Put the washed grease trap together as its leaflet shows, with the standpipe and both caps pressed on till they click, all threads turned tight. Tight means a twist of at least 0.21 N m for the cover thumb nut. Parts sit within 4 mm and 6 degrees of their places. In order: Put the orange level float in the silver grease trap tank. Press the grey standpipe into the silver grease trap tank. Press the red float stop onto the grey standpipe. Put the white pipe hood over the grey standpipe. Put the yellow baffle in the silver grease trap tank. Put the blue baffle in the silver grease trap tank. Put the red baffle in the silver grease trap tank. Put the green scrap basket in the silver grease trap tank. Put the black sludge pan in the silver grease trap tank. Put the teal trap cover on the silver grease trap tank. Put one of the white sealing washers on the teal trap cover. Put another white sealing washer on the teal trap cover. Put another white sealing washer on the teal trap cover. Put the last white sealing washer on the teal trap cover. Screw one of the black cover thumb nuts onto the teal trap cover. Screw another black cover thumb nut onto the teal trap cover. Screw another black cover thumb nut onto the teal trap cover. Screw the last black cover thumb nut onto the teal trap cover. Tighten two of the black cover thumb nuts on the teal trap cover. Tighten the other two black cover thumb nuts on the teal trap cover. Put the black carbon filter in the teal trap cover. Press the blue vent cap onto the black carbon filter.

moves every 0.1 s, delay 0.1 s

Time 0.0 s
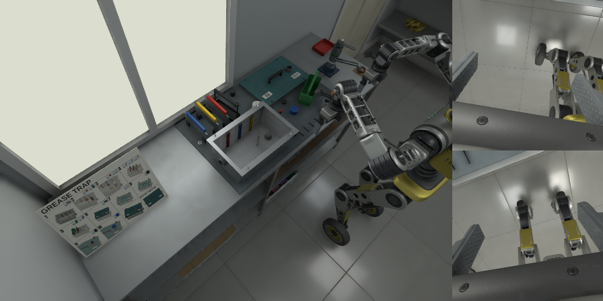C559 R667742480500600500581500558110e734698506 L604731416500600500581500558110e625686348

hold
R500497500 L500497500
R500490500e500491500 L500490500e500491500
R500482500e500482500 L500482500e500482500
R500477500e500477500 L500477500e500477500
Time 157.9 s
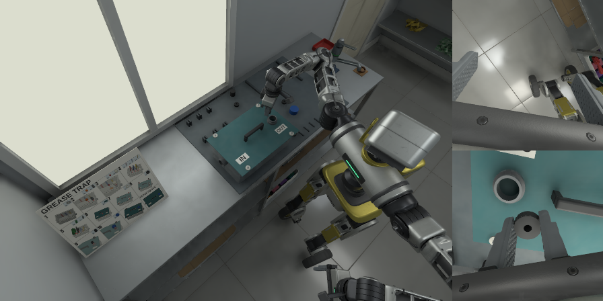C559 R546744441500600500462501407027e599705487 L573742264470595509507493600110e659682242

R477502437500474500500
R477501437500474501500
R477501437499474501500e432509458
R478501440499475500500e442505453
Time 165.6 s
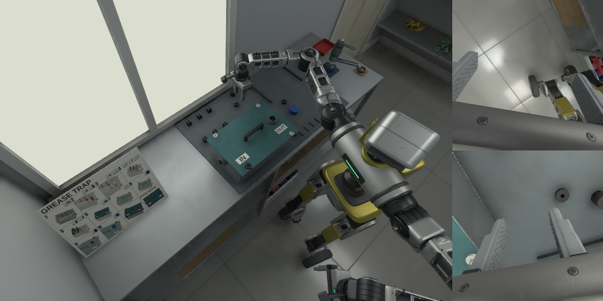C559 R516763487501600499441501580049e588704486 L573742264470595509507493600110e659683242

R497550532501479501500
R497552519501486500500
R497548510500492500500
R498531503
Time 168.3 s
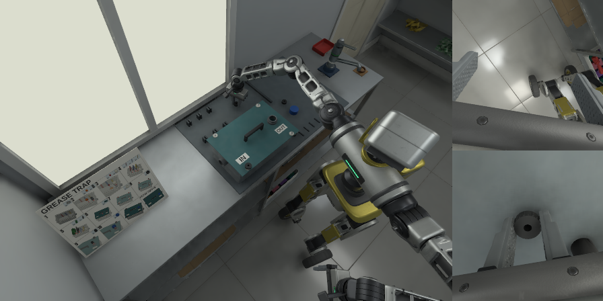C559 R514796501500600500414500551028e575711482 L573742264470595509507493600110e659683242

R484462454500469500500
R481465447500464500500
R481466446500463500500
R481467446500464500500
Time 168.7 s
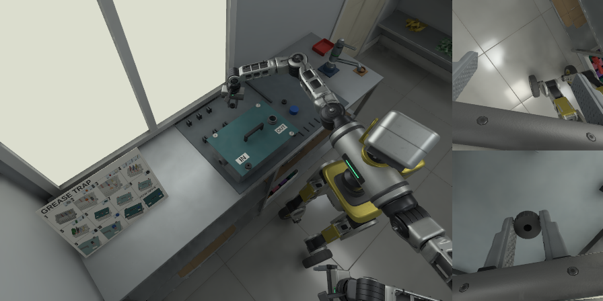C559 R507780481500600500400500507028e578708483 L573742264470595509507493600110e659683242

R481467445500464500500
R480467445500464500500e474505488
R480467446499464500500e470502484 Le500498500
R481467446499463500500e467500480
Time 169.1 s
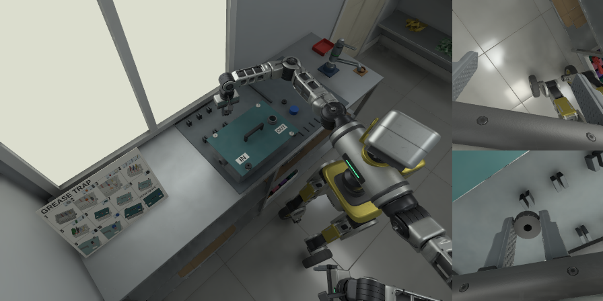C559 R499765457500600500411500454028e569711479 L573742263470595509507493600110e659682242

R481466447500464500500e466499478
R483470450500467500500
R485474456500471500500
R487483463500475500500
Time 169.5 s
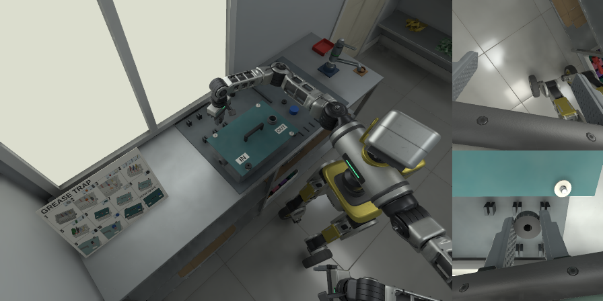C559 R491751435500600500446500416028e555710470 L573742263470595509507493600110e659682242

R489492471500480500500
R494498483500489500500
R498499494500496500500
R500500500
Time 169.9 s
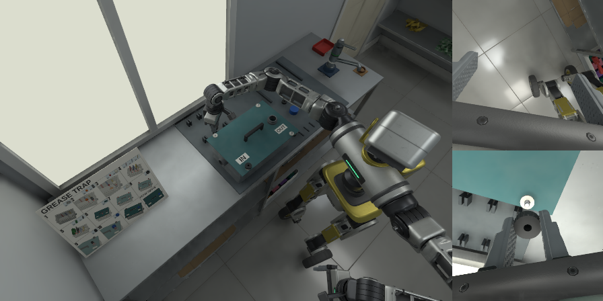C559 R487748424500600501468501405028e547709462 L573742263470595509507493600110e659682242

hold
hold
hold
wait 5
R500514501
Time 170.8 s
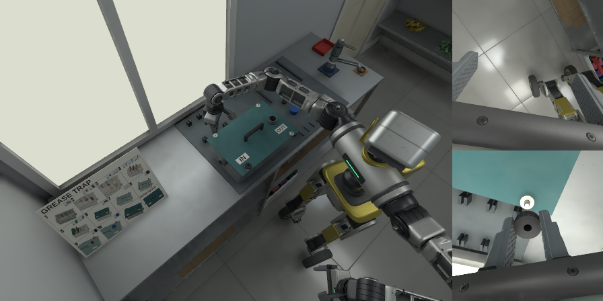C559 R487748425500600500468500405028e547710462 L573742264470595509507493600110e659682242

R500526502
R499526502
R499519500
R500515499
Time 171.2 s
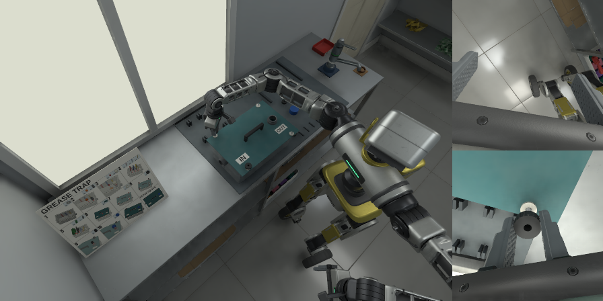C559 R487757425500600500468500405028e548712463 L573742264470595509507493600110e659682242

R501513500
R500507500
hold
hold
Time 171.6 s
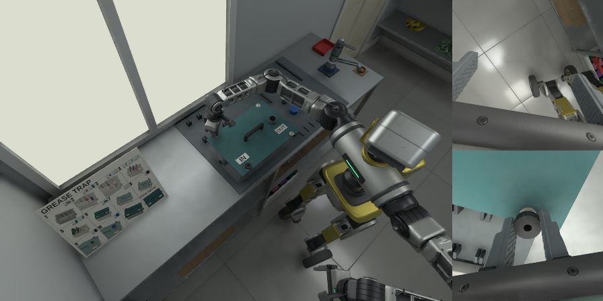C559 R487761425500600500468500405028e548713463 L573742264470595509507493600110e659682242

R500502500500522500500
R500502500500543500500e501499501
R500502500500552500500
R500502500499553500500
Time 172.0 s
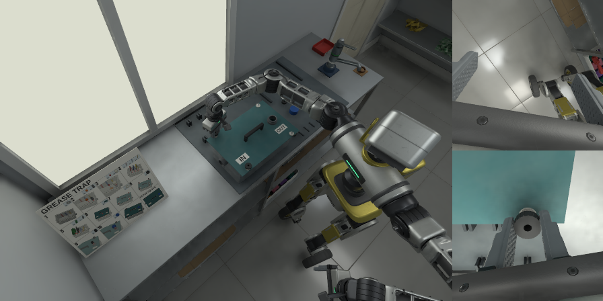C559 R487761425500600500434500425028e548713463 L573742263470595509507493600110e659682242

R500502500499553500500
R500502500500553500500
R500502500500553500500e501498501
R501502500500553500500
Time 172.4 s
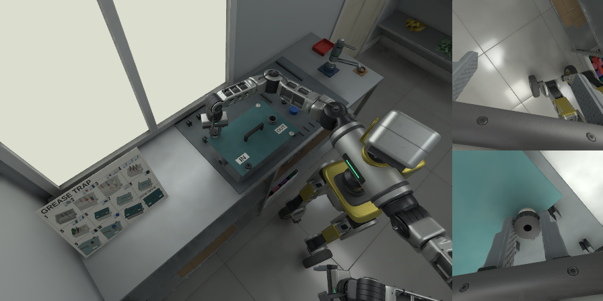C559 R487761425500600500400500493028e548714463 L573742263470595509507493600110e659682242

R501502500500553500500
R501502500500553500500
R501502500500553500500
R501502500500553500500
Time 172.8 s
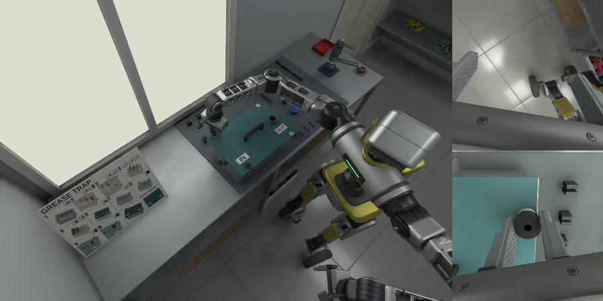C559 R487761425500600500424500565028e548713463 L573742263470595509507493600110e659682242

R501502500500553500500
R501502500500553500500e500497501
R501502500500553500500
R501502500500553500500
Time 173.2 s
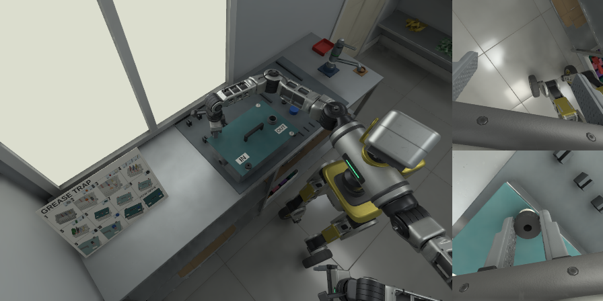C559 R487761425500600500492500600028e548713463 L573742264470595509507493600110e659682242

R501502500500553500500
R501502500500553500500
R501502500500553500500
R501502500500553500500
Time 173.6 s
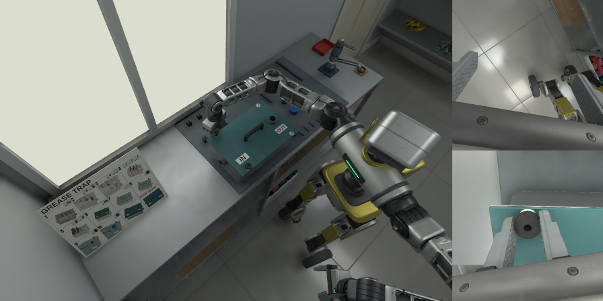C559 R487761425500600500565500576028e548714463 L573742263470595509507493600110e659682242

R501502500500553500500
R501502500500553500500e501499501
R501502500500553500500
R501502500500553500500
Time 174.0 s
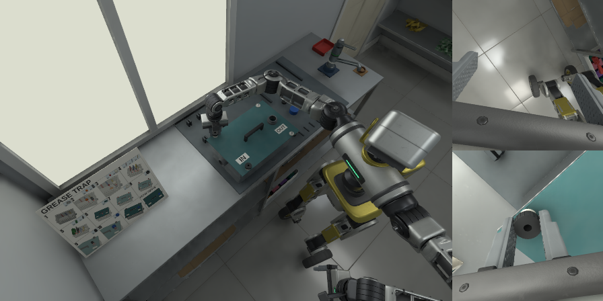C559 R487761425500600500600500509028e548714463 L573742263470595509507493600110e659682242

R501502500500553500500
R501502500500550500500
R500502500500532500500
hold
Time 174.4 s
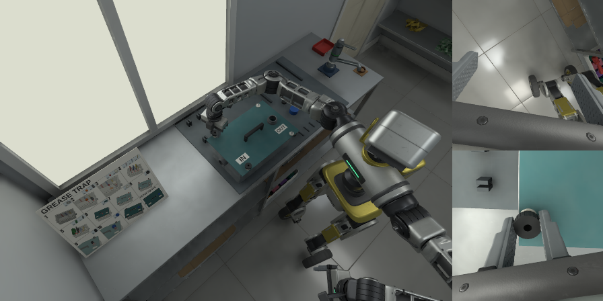C559 R487761425500600500580500440028e548715463 L573742263470595509507493600110e659682242

hold
hold
R500501500500500500514 L511478497
R501498499 L520460494
